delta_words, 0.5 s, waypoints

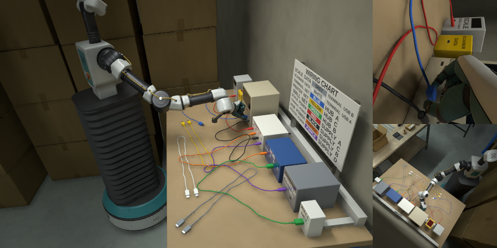R 248 773 1249, 71 70 7, -6 -4 100, 12, tips 15 28 124, 15 66 125, 6 43 74, -10 41 66, -21 38 58. Base. Camera 1658, -6 53 84, 99 10 0

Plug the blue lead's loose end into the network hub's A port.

R left 27 up 34 away 1 cw 5 open 2t500498500i500501500m500500501r500500500l500501501 B500500500
